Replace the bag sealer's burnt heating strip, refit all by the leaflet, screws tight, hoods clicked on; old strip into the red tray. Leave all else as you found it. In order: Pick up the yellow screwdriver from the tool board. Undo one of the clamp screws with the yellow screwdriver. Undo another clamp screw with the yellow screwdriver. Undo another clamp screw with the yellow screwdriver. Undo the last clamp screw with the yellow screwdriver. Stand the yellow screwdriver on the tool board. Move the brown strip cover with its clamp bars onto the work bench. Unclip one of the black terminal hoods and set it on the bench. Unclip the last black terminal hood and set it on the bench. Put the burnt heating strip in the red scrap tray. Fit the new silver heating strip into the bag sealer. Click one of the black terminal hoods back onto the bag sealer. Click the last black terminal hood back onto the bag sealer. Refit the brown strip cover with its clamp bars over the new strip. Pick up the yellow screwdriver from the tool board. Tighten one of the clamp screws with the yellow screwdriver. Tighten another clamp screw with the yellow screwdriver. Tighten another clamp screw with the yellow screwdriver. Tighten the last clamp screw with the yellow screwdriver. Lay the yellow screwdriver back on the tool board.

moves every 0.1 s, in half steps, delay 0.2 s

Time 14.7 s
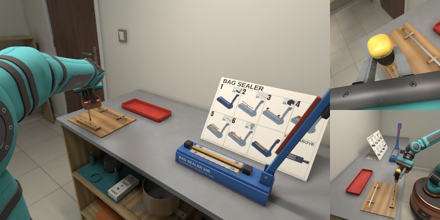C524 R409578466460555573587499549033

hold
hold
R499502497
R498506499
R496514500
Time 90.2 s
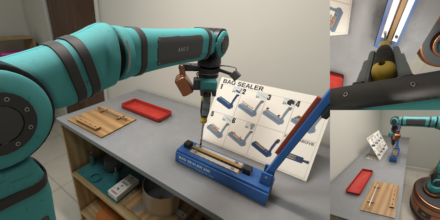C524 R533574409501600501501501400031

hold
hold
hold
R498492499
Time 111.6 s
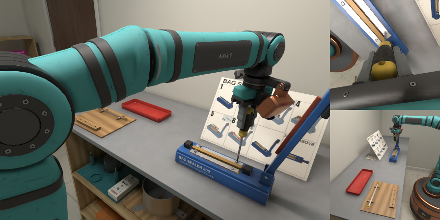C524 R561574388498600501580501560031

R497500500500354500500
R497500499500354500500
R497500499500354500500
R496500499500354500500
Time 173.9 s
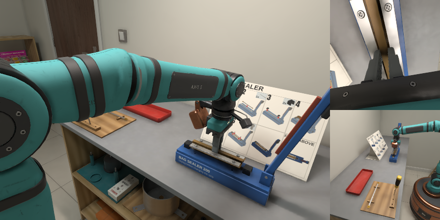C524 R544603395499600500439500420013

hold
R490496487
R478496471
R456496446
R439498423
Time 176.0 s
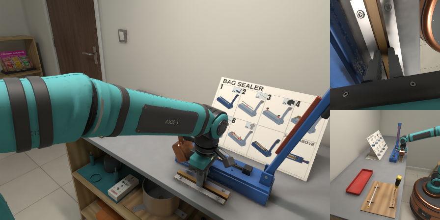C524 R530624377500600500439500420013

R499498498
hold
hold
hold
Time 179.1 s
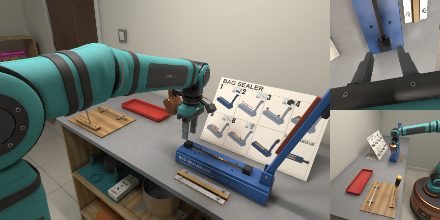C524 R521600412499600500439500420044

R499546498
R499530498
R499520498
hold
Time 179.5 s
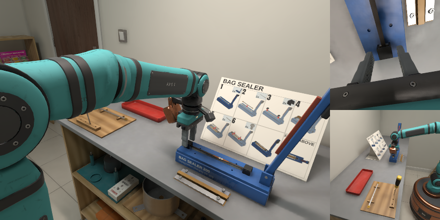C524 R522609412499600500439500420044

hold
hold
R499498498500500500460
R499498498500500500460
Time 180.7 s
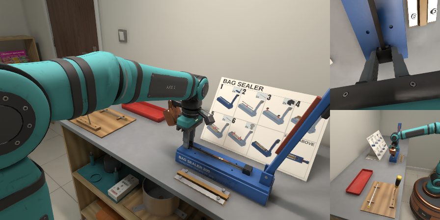C524 R522610412500600500439500420025

R499470498
R499470498
R499474498
R499480498
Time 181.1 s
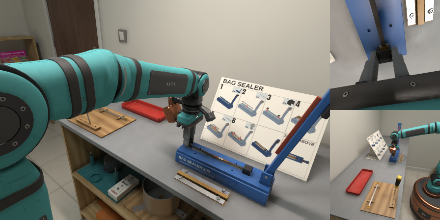C524 R522606412499600500439500420025

R499486498
hold
hold
hold
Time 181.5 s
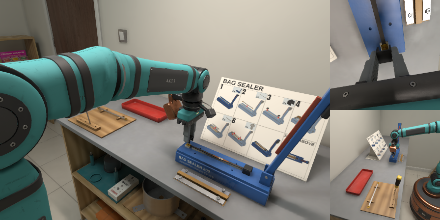C524 R522603412499600500439500420025

hold
R490498490
R479500479
R459500456
R441500437
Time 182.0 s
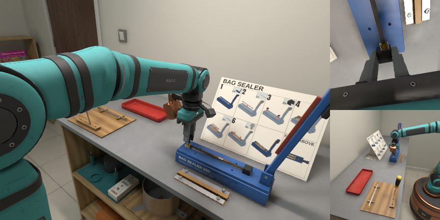C524 R521603411499600500439499420025

R429504423
R428512422
R440534438
R458558454
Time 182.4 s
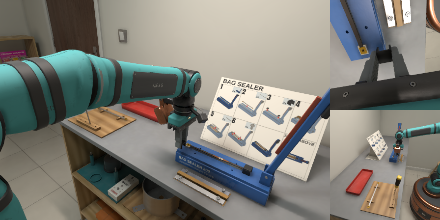C524 R511604400500600500440500420025

R476580475
R489588488
R495578494
R498562497
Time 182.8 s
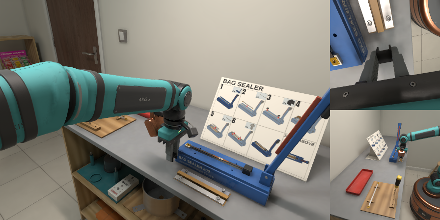C524 R505615395500600500439500420025

R498540497
R499524498
R499512498
R499504498502500499517
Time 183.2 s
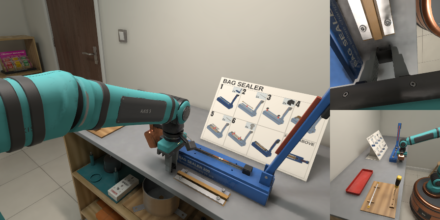C524 R505624395499600500439500420025

hold
hold
hold
hold
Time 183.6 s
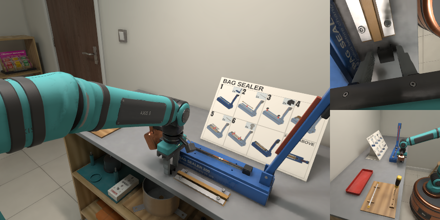C524 R505625395500600501439500420042

hold
R499486498
R499472498
R499450498
R499432498
R502412499
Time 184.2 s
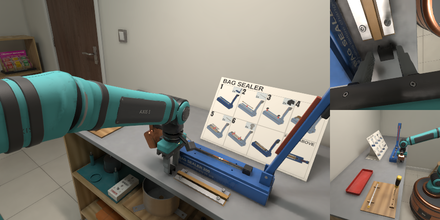C524 R505622395500600501439500420042

R508402497499500498500
R525408493496500495500
R550424487492500493503
R586450477489502488500
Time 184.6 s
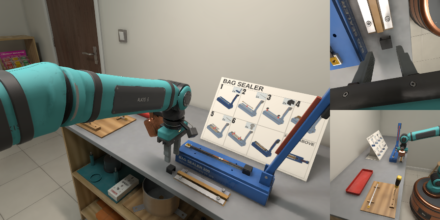C524 R506609394500600500439501420042

R617470469485502484500
R639482464483500478500
R651486460482500476500
R658488459480500475500
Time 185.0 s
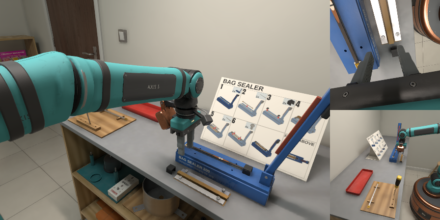C524 R523601390508599493439500421045

R660488458481500475500
R649488461480500475500
R633488466483500475500
R602490472487498480500
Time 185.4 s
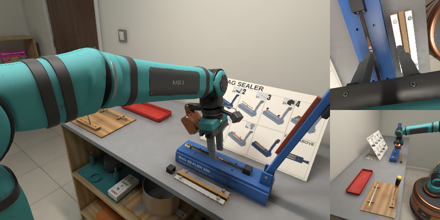C524 R548599384520596483439499421045

R571494481492498486500
R539496488
R518496494496500495500
hold
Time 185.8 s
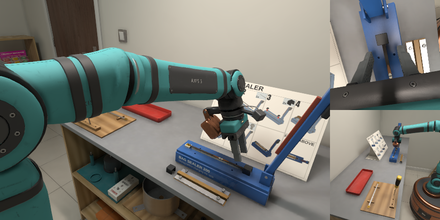C524 R562598381529593478439500420045

hold
hold
R500506497
R505518494
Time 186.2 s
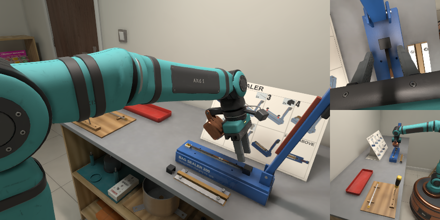C524 R563598381529593477439500421045

R510534490
R513546485
R512548486
R510542487
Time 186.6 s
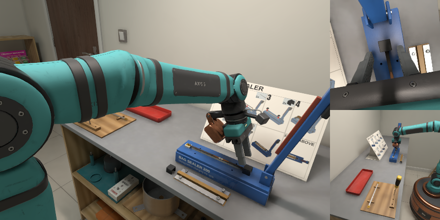C524 R564603379529593477439500421045

R508528491
R505518494
hold
hold
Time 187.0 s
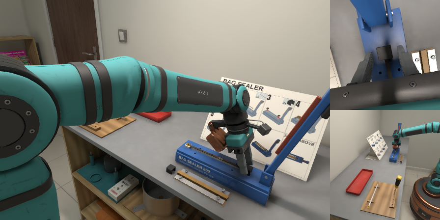C524 R566609378529593477439500421045

hold
R497498500500498500460
R497498500500498500460
R497498500500500500460
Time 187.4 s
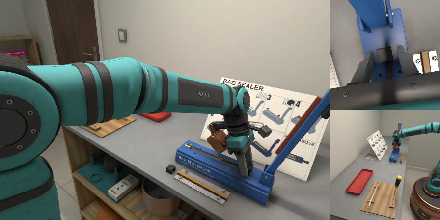C524 R566609378529593477439500420041

hold
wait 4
R499494498
R499490498
R499480498
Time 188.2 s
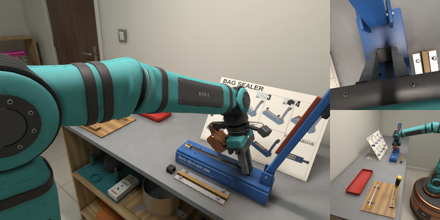C524 R566609378529593477439499420025

R499476498
R497468500
R496468498
R496472498
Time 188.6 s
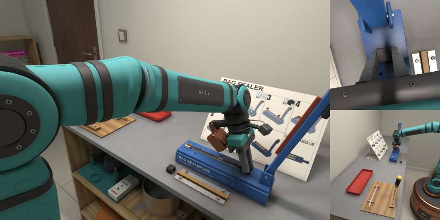C524 R566607378529593477439500420025

R499478498
hold
hold
hold
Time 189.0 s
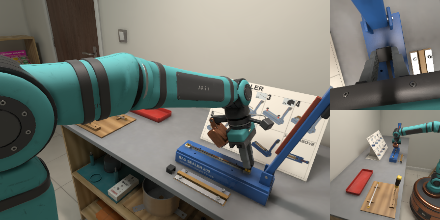C524 R566603378529593477439500420025

hold
R490498487
R482498476
R465498451
R451498429
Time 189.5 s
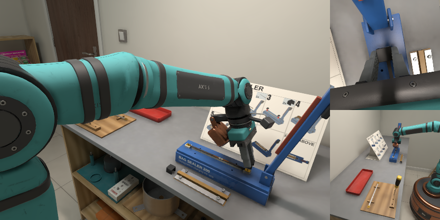C524 R566603377529593477439499420025

R442506414
R439512410
R452536426
R464558449500500500500
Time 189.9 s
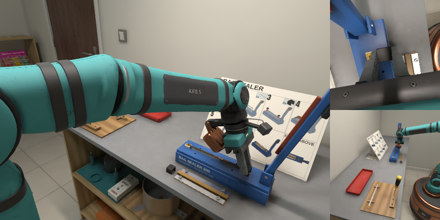C524 R559603366530593477440500420025

R479578473
R490586487
R495578494
R498564497
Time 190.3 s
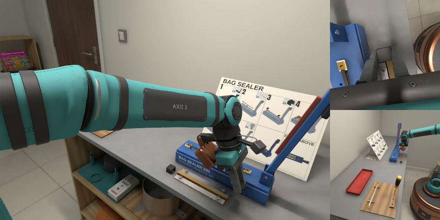C524 R553613358530593477440500420025

R498542497
R499524498
hold
R497504500500500500517
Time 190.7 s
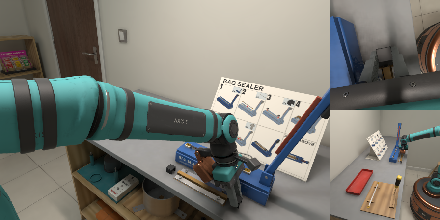C524 R553623358530593477440500420025

hold
hold
hold
hold
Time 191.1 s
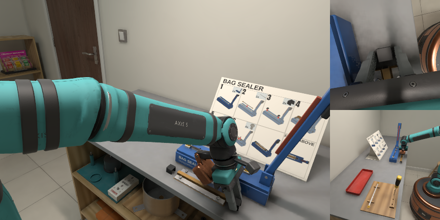C524 R553624358529593477440500420042

hold
R499486498
R499474498
R499454498
R499438498
R497420500
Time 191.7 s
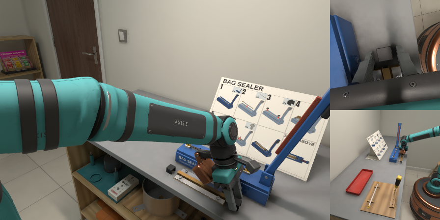C524 R553622358529593477440500420042

R497410502
R495410516504500502500
R489420536506500508504
R482440566512500516500
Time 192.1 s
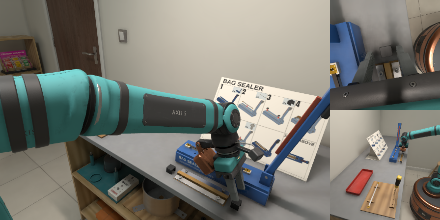C524 R553610358529593477440500420042

R476458594517500522500
R470472619522500529500
R466476631524500532500
R465480629524500532500
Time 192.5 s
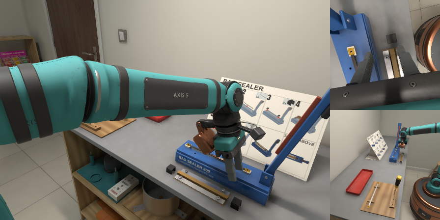C524 R551601367523596482440500420046

R467482615522500529500
R474486588519500521500
R480490560514500515500
R488494534
